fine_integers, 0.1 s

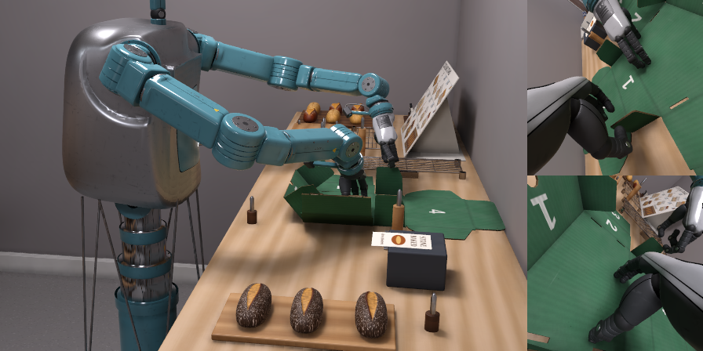R 554 -36 16, 7 0 -100, 26 96 2, 93, tips 14 -7 124, 21 100 125, 5 101 125. L 643 140 81, 22 9 -97, -22 98 4, 17, tips 17 -24 106, 17 -70 108, 6 -43 74. Base. Camera 589 -1724 593, -15 95 -28, 99 15 0
55426,-3553,1570,4108,30443,156,9258,1371,-721,12383,2146,9993,12497,450,10081,12526,64253,14021,8058,-3122,28956,930,1724,1723,-2435,10641,1702,-6967,10750,620,-4350,7388,0,0,0

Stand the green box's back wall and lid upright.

55073,-3758,174,4111,30616,-79,8813,1971,-221,12583,2121,10016,12491,450,10081,12625,65456,13976,6354,-2997,29076,972,1731,1714,-2444,10641,1704,-6975,10746,546,-4352,7421,-3,15,5
